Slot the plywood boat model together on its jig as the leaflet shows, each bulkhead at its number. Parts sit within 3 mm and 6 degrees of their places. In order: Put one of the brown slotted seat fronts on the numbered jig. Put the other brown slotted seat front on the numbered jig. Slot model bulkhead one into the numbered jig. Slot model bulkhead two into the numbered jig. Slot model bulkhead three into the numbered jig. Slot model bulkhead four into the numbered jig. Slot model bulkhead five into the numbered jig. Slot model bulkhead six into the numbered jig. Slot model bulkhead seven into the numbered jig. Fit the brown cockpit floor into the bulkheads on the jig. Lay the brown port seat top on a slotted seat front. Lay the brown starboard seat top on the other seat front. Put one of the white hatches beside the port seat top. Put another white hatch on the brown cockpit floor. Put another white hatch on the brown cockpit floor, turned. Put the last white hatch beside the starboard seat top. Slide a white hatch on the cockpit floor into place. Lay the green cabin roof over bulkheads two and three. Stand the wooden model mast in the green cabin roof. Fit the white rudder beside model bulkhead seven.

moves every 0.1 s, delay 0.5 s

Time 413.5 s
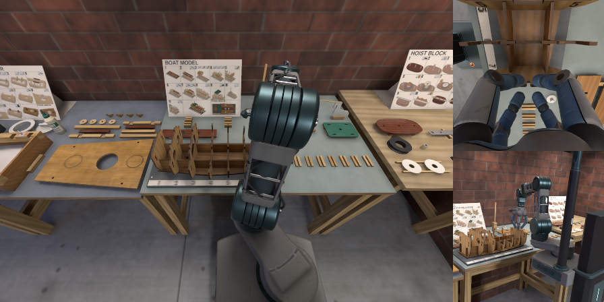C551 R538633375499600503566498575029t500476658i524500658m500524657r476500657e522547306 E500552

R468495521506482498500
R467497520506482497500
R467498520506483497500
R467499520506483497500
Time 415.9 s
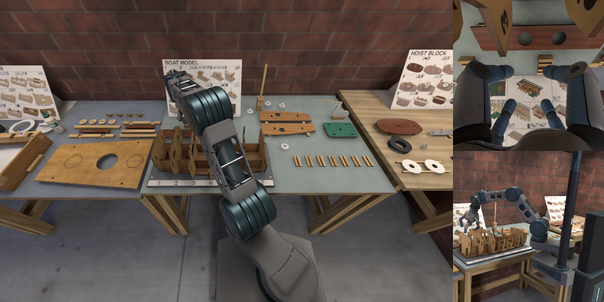C551 R459643425500588547429467562074t500453657i546500658m500547657r453500658e490566332 E500552

hold
R488509494
R478517490
R480515491
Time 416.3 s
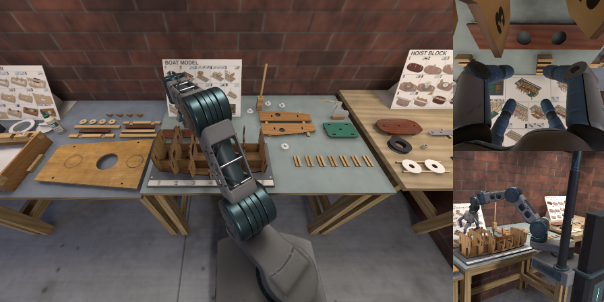C551 R459643425500588548429466561074t500453657i546500658m500547657r453500658e490566332 E500552

R490507495
hold
R491505495t500501501
hold
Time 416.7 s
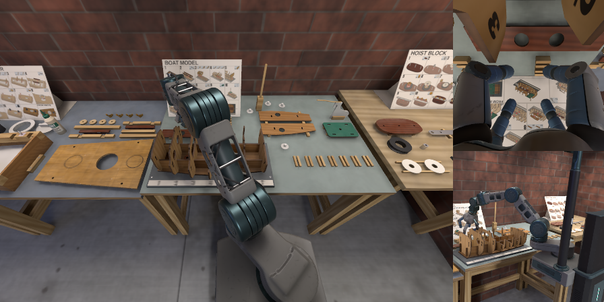C551 R454646423500588548429466561075t500453657i546500658m500547657r453500658e487567332 E500552

Rt500502500
hold
R491512495
R491527495t500502500
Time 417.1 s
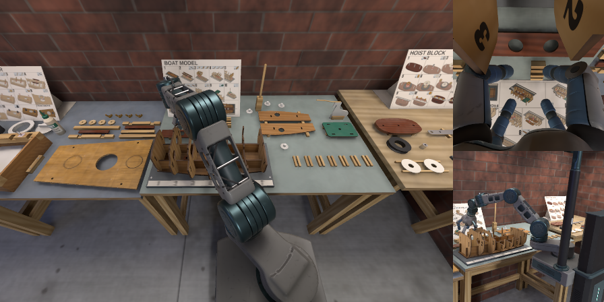C551 R453647423499588547428467561075t500452657i546500658m500547657r453500658e486568333 E500552

R492537494
R495535492t500498500
R499521495t500497500
R503516497t500495500
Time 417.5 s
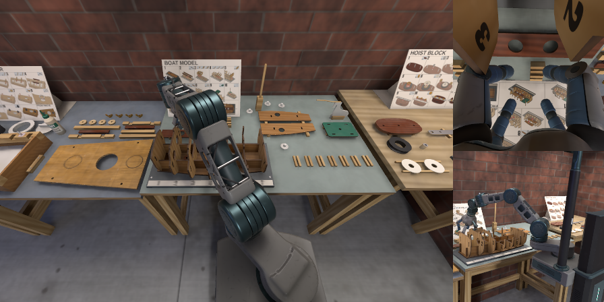C551 R453648423498588547427467560073t500454657i546500658m500547657r453500658e486568333 E500552

R503519497
R503519497t500494500
R502517497t500493500
Rt500493500
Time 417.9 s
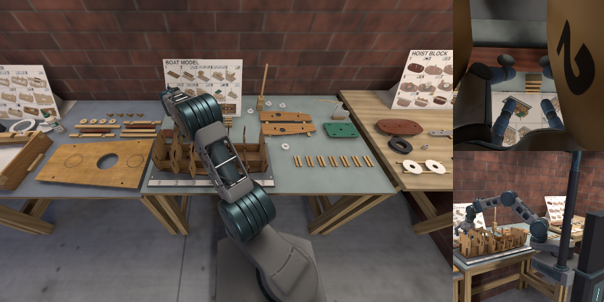C551 R451658423498589546428467561070t500458657i546500658m500547657r453500658e484572336 E500552

R499501495t500495500
R498502495
Re493499492
hold
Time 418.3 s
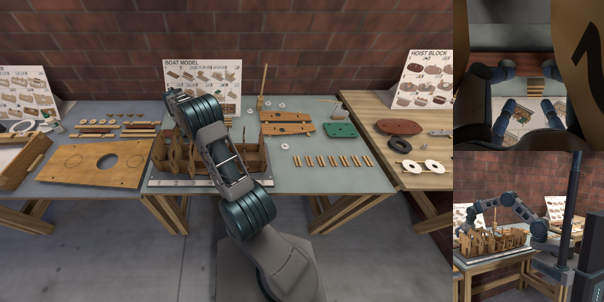C551 R452663422499590544428468562073t500455658i546500658m500547657r453500658e485574336 E500552

hold
hold
R500503493t500504500i493500500m500495501r506500500
R499504492t500512500i487500500m500489501r512500500
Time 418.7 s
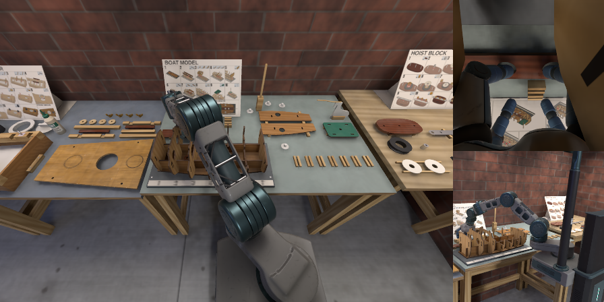C551 R452663423498589546429467562075t500452658i546500658m500547657r453500658e484574336 E500552

R499504492t500512500i487500500m500488500r512500500
Rt500511500i494500500m500488500r511500500
Ri495500500m500494500r506500500
Rt500503499i494500498m500495498r505500498
Rt500508496i485500494m500488495r512500495
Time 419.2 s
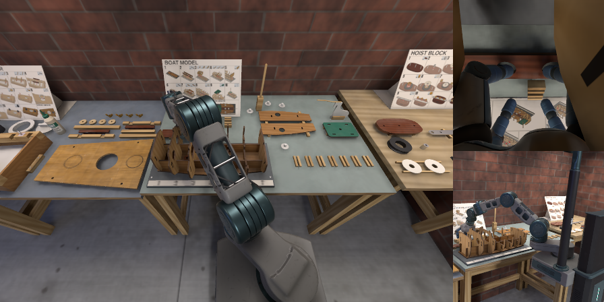C551 R452663423498589546429467562071t500455658i543500658m500545658r456500658e484574336 E500552

Rt500512495i479500492m500483493r517500493
Rt500511496i481500493m500488495r512500495
hold
Rm500499500r501500500
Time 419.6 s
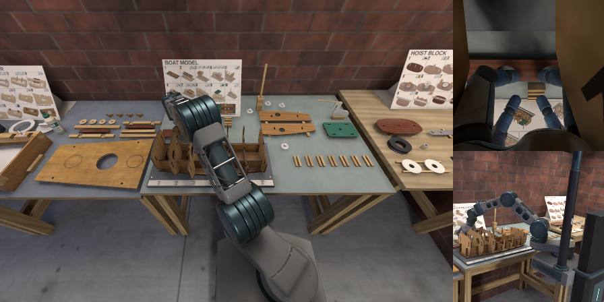C551 R452664422498588547429466561048t500466658i535500658m500533658r468500658e483573335 E500552

R499500497t500510496i483500494m500503501r497500501
R499497497t500509497i484500495m500504502r496500502
R499492497i485500495
R499486497t500508497
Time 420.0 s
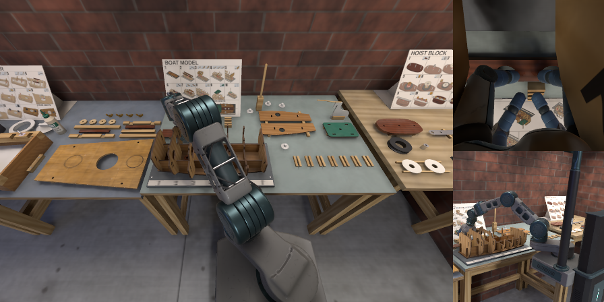C551 R452664422498588547429466561034t500466657i535500658m500518652r482500651e484573335 E500552

R501482501
R504480508
R509481515
R512482519
R512477516t500509497i483500494m500499499r501500499
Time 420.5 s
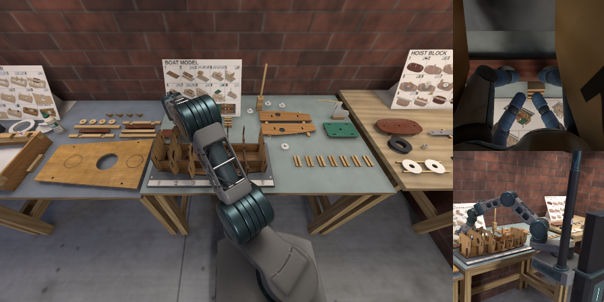C551 R452662421498588547428466561036t500466657i535500658m500522653r479500653e484572334 E500552

R509467508500501501500t500510497m500498499r502500499
R509458497500501502500
R514455487500502502500i482500493
R523458480
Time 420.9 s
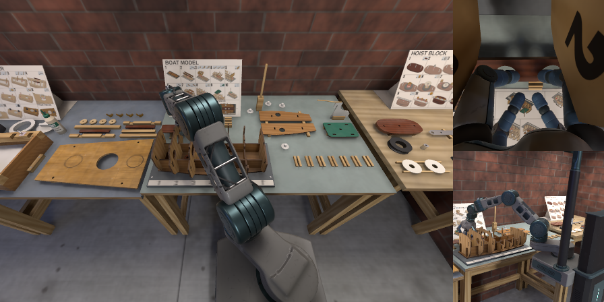C551 R454654425499588548429466561037t500466657i535500658m500522653r479500653e486572336 E500552

R531464475499501501500
R538472472
R542478471499499500500t500509497i483500494m500501500r499500500
R543482469e525479465
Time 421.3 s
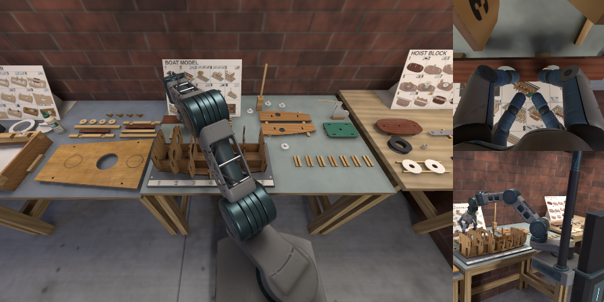C551 R458640427498588548430465562035t500466657i535500658m500521653r480500652e491565332 E500552

R544485468e523483464
R543486467498500499500e522486463
R543487467t500510497i482500494m500499500r501500500
R542491465t500511496i482500493m500498499
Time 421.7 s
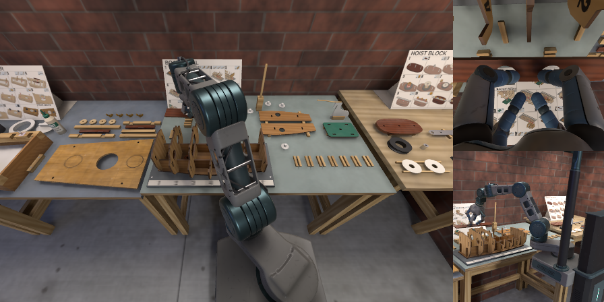C551 R471626417497588548431464563035t500466657i535500658m500520652r480500652e502553319 E500552

R540496461r502500499
R535504459m500499500r501500500
R529513460499499499500t500510496
R518521465
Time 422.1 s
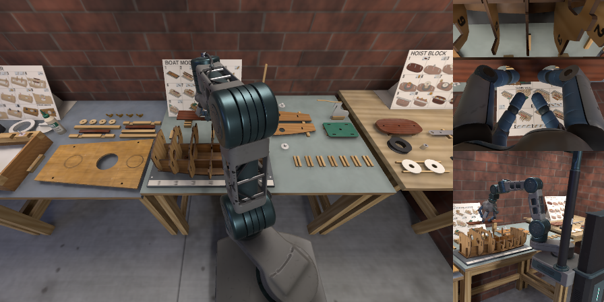C551 R489619404497588548430464562036t500466657i535500658m500521653r479500652e512547303 E500552

R505526475499499499500
R498523485
R496514494499500499500
R498505498
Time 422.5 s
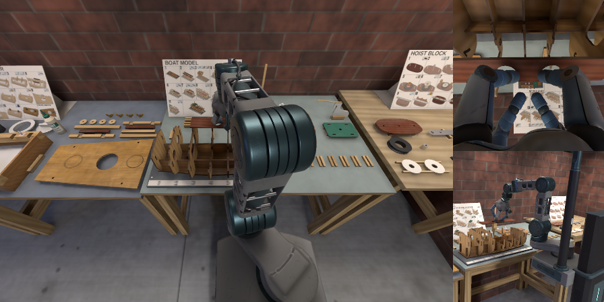C551 R505619388497588548430464562035t500466657i535500658m500520652r481500652e518546285 E500552

hold
hold
hold
R494508500499500495500
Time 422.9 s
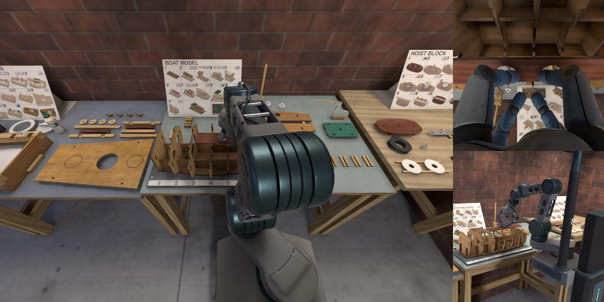C551 R507628379498588547429465561035t500466657i535500658m500520652r481500652e518547280 E500552

R488517501497500491500
R487522502494500491500
R492523502492501494500
R497524502490502497500
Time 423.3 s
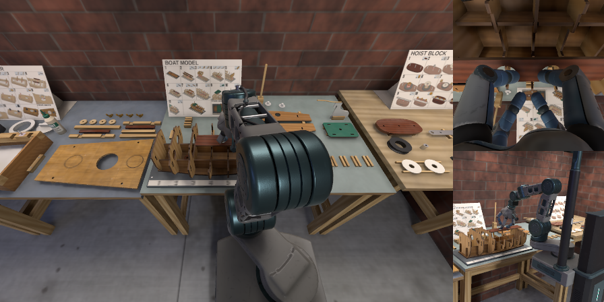C551 R507629378498588547429466561035t500466657i535500658m500520652r481500652e518547281 E500552

R498524502489501500500
R501521503491501506500
R504517503494501511500
R505511501496500510500
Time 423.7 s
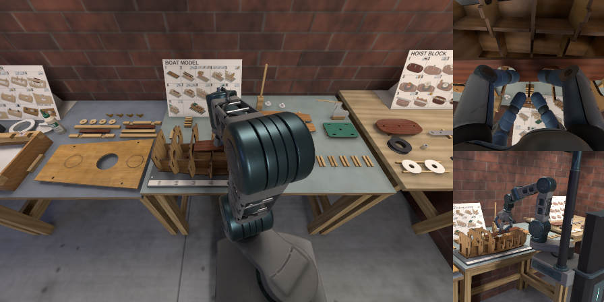C551 R503637379508591540426479564035t500466657i535500658m500520652r481500652e513546290 E500552

R502506500499500507500
R500503501
R501502502501500501500
R501504500507499500500
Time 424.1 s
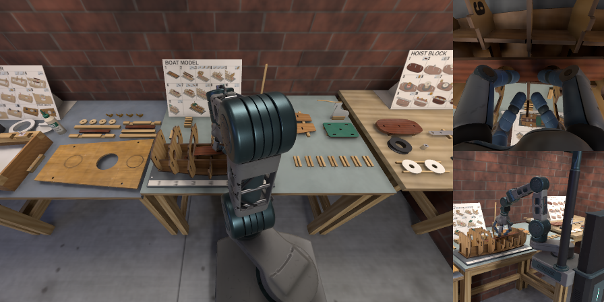C551 R503646380503596527428483568035t500466657i535500658m500520652r481500652e514546301 E500552

R500506497513500500500
R500507494514500500500
R500509495511500500500
R501507497506500500500
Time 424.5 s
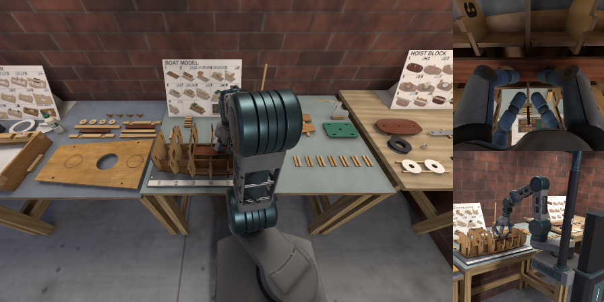C551 R503648380497596527429479568035t500466657i535500658m500520652r481500652e516546303 E500552

R500502498
Rt500511496i480500492m500499499r501500499
hold
hold
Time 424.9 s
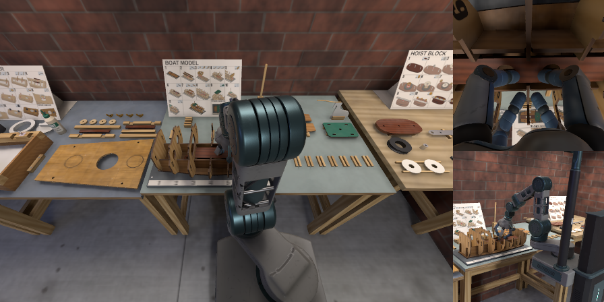C551 R503651379497590543429467563035t500466657i535500658m500520652r481500652e515546297 E500552

R500500501t500509497i483500494m500501501r499500501
Rt500501499i494500497m500512504r488500504
R500499502t500492500i506500499m500523505r477500505
R500498502t500489501i511500500m500525505r475500505
Rt500488501i513500501
Rt500494500i508500500
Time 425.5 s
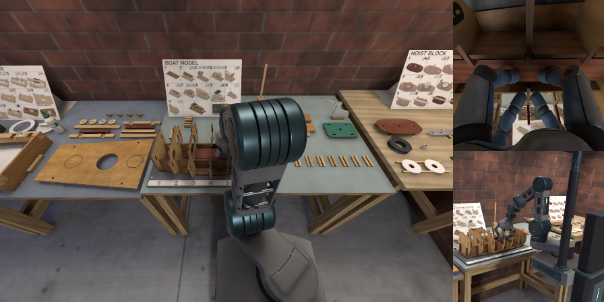C551 R503652379497589545429466562034t500466657i535500658m500519652r482500652e515546296 E500552

Rt500498500i503500500
hold
hold
R500489500t500488500i512500500m500513500r487500500
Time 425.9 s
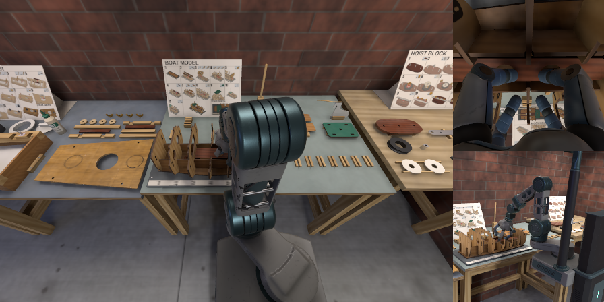C551 R503651379497590544429467562063t500458657i541500657m500540657r461500657e515546296 E500552

R501479500t500476500i524500500m500524500r475500500
R507475504498500500500t500470500i530500500m500530500r469500500
R514477508494500499500t500479500e503500500
R522478511491500499500e505500508
R527476511489500499500e508500514
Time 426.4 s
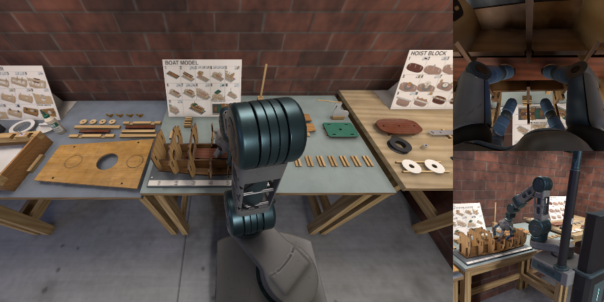C551 R503651379497590544429467562073t500454657i546500657m500546658r455500658e515546295 E500552

R533473511488501500500
R535471512487500500500
R536470511487500499500
R534472509488500499500
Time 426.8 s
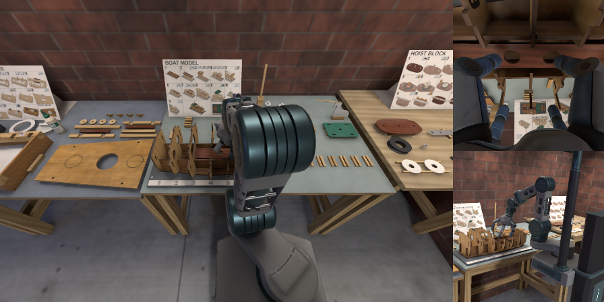C551 R507641381497592540429470564131t500424658i574500658m500574658r425500658e517546293 E500552

R522483505492500500500
R509494502
hold
hold
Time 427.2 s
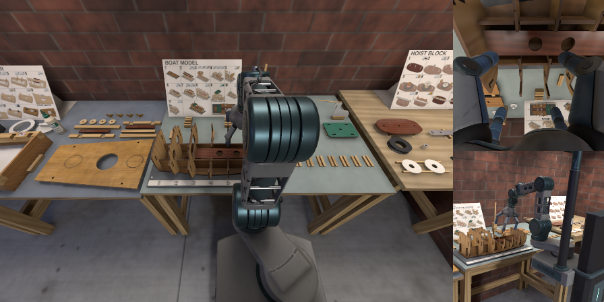C551 R520629385498597523429482568135t500423658i577500657m500577658r423500658e522546302 E500552

hold
B497500497
B488500489
B475501476
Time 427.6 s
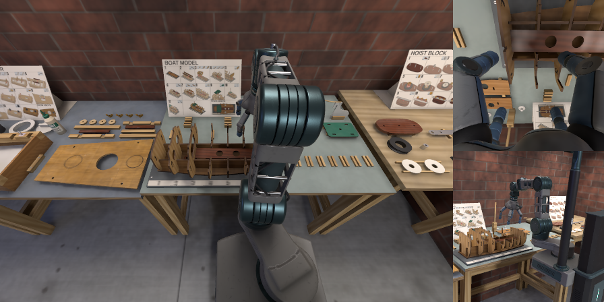C551 R528623387499599514429489569135t500423658i577500657m500577658r423500658e525546307 E500552

B463501464
B453502455
R501499499 B445503448
B440503443
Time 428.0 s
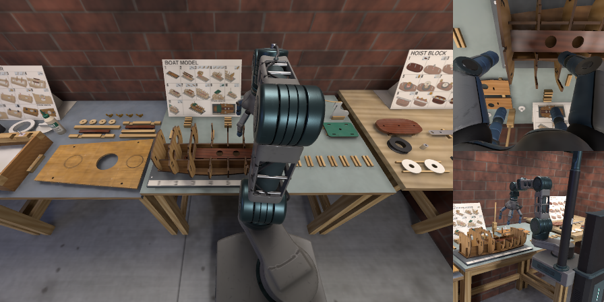C551 R528624387499599514429489570135t500423658i577500657m500577658r423500658e526546305 E500552

B438503443
B439503443
B442503446
B449502453
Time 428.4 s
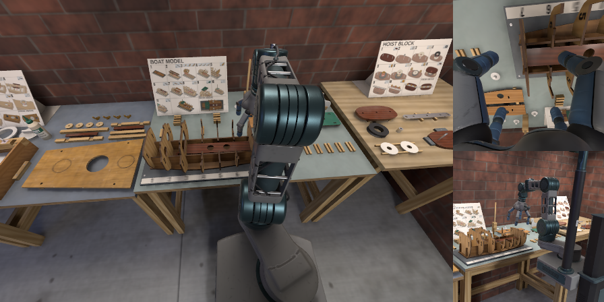C551 R528623387499599514429489570135t500423658i577500657m500577658r423500658e527546303 E500552

B458502462
R499501502 B470501472
B482501484
R498501502 B495500494
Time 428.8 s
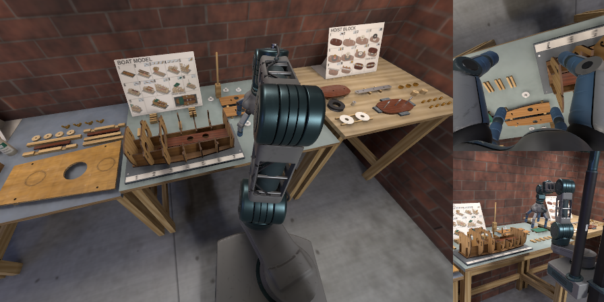C551 R528623387499599514429489569135t500423658i577500657m500577658r423500658e526546304 E500552

B508500494
B521500485
B532500473
R502501501 B542499463
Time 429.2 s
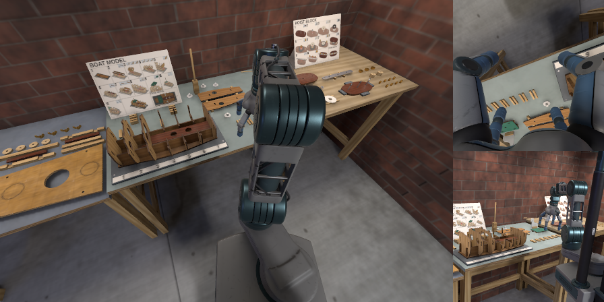C551 R528623387498599514429489569135t500423658i577500657m500577658r423500658e525546307 E500552

B550498456
B557498452
B562497451
B564497448
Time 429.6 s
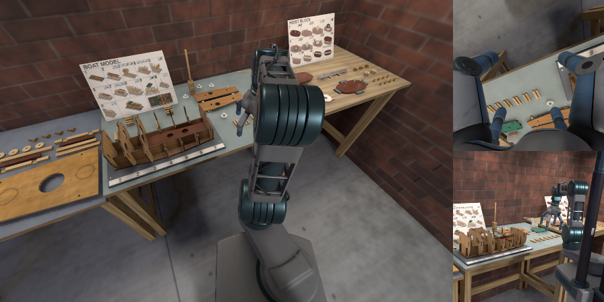C551 R528623387499599515429489569135t500423658i577500657m500577658r423500658e526546309 E500552

R501500501 B564497448
B563497450
B559497453
B552498459
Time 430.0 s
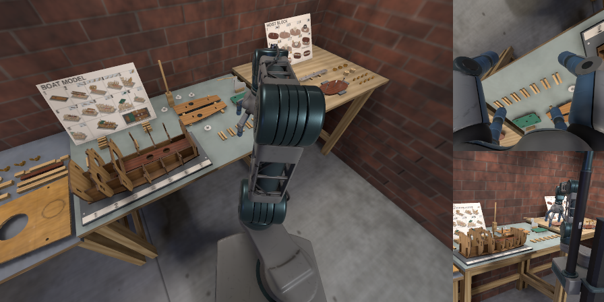C551 R528623387499599514429489569135t500423658i577500657m500577658r423500658e526546311 E500552

B543499467
B533499474
B523499482
R499499498 B511500492
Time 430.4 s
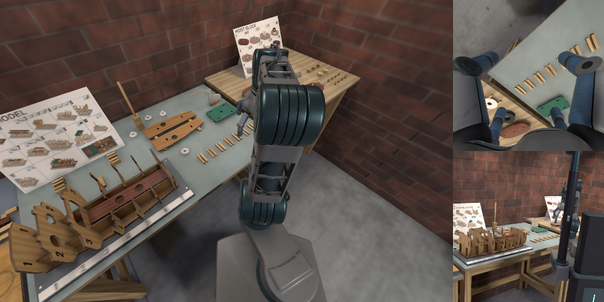C551 R528623387499599514429489570135t500423658i577500657m500577658r423500658e526546310 E500552

B504500503
B503500513
B507500524
B510500535
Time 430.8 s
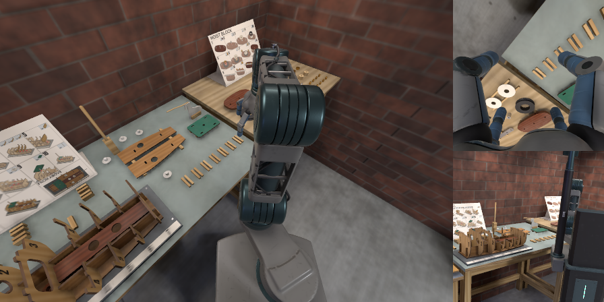C551 R528623387499599514429489570135t500423658i577500657m500577658r423500658e526546307 E500552

R499501501 B513500544
R499500500 B516501553
R499500500 B519501560
R499500500 B521501566
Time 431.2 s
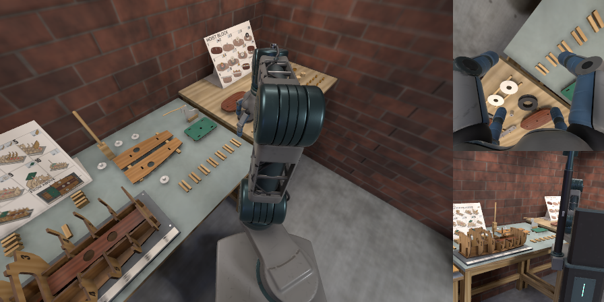C551 R528623387499599514429489569135t500423658i577500657m500577658r423500658e524546307 E500552

B523501571
B524501576
R499500500 B525502578
B525502580
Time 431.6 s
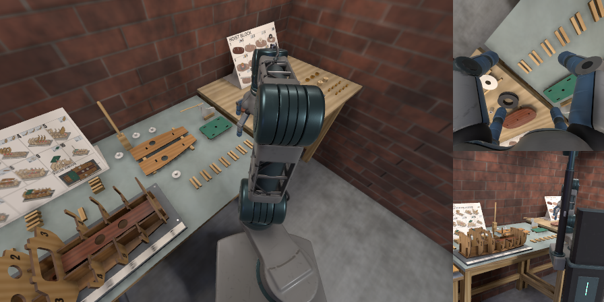C551 R528623387499599514429489569135t500423658i577500657m500577658r423500658e523546307 E500552

B525502578
B524502574
B522502570
B521501565
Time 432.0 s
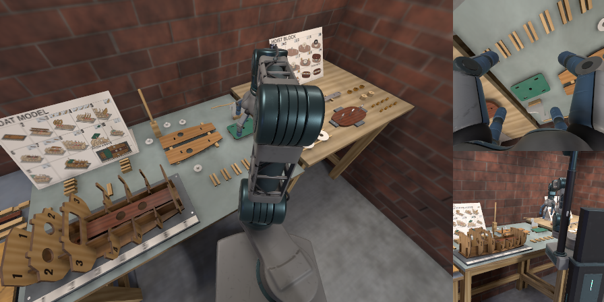C551 R528623387499599514429489570135t500423658i577500657m500577658r423500658e523546307 E500552

B519501558
R501500501 B516501551
R501500500 B513501543
B510501532
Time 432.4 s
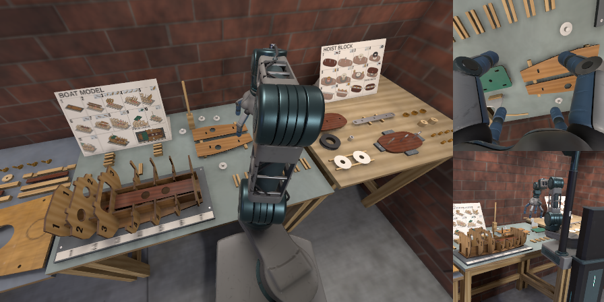C551 R527623387499599514429489570135t500423658i577500657m500577658r423500658e523546307 E500552

B507500521
R502500500 B504500510
hold
hold
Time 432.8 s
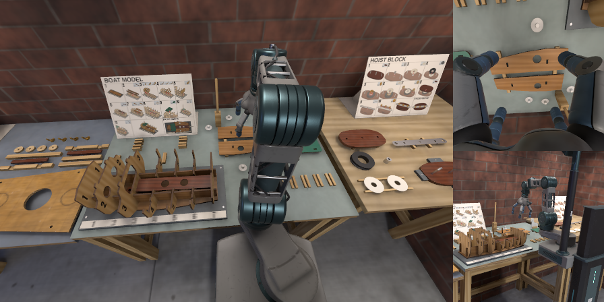C551 R528623387499599514429489570135t500423658i577500657m500577658r423500658e524546307 E500552

hold
hold
R509517504497500500500
R517535507494500500500
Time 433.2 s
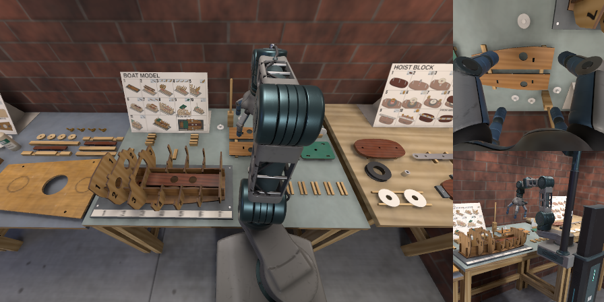C551 R528623387499599514429489570135t500423658i577500657m500577658r423500658e525546307 E500552

R522544509493501500500
R521543507494501499500
R520542505495501499500
R519540504495500499500
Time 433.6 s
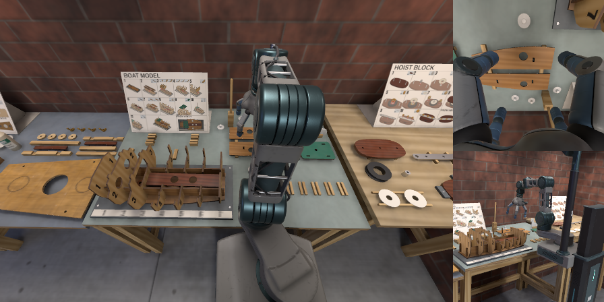C551 R529626388499599513429490570135t500423658i577500657m500577658r423500658e526547309 E500552

R513527503
R506512501499500500500
hold
hold
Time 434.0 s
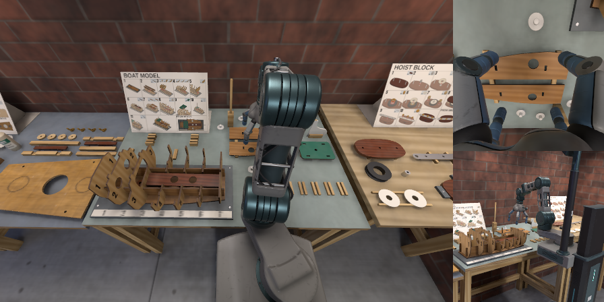C551 R538644390500600503430498571135t500423658i577500657m500577658r423500658e531550323 E500552

hold
R500518500
R500537500
R500543500500501499500
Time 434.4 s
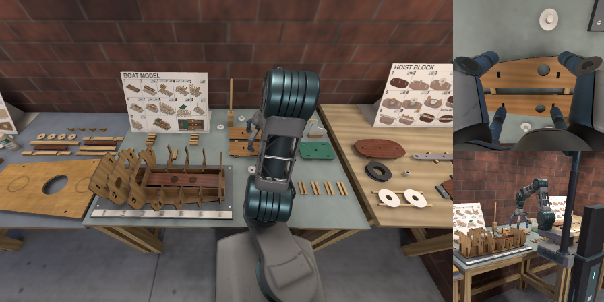C551 R542651391500600500430500571135t500423658i577500657m500577658r423500658e533552328 E500552

R500535500
R499521500
R500510500
hold
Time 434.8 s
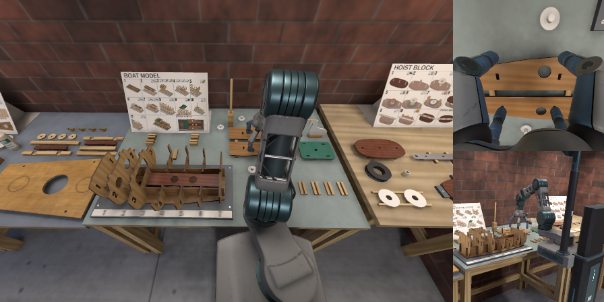C551 R542659391500600500430500571135t500423658i577500657m500577658r423500658e533554332 E500552

hold
hold
Rt500504500i495500500m500496500r504500500
hold
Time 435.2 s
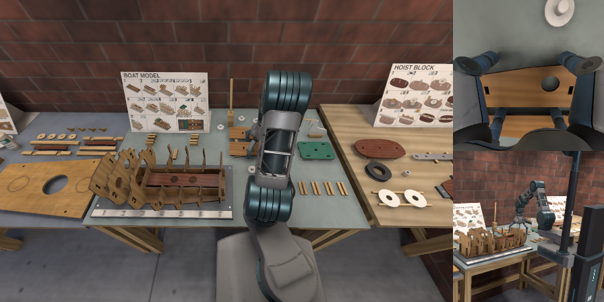C551 R541669391501600500430500572135t500423658i577500657m500577658r423500658e534557337 E500552

Rt500504500i495500500m500496500r504500500
Rt500504500i495500500m500496500r504500500
Rt500504500i495500500m500496500r504500500
Rt500504500i499500500m500501500r504500500
Rt500504500m500501500r504500500
Rt500504500r499500500
Rt500504500r499500500
Rt500505500
